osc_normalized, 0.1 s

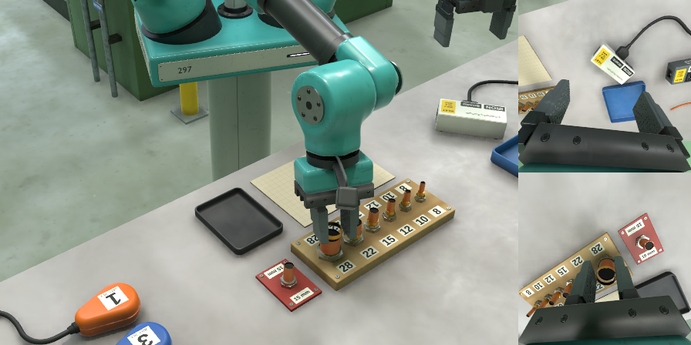R 878 -77 77, 26 0 -97, -1 -100 0, 29. L 598 259 192, 0 0 -100, 0 100 0, 94. Camera 1524 -361 729, -76 21 -62, 26 97 0

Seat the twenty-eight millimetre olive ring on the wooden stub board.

[0.000, 0.000, -0.016, 0.000, 0.000, 0.000, 0.98, 0.000, 0.000, 0.000, 0.000, 0.000, 0.000, -1.00]
